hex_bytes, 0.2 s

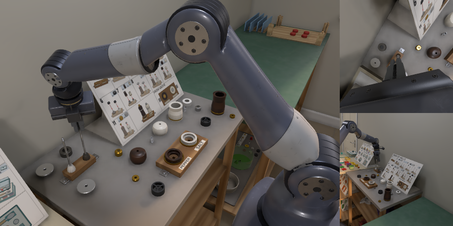R -264 494 625, -8 96 26, 96 0 29, 5. Base. Camera 648, 0 58 82, 100 -1 0

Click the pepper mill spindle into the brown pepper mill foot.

8157FE7B3800800800FF4800800800
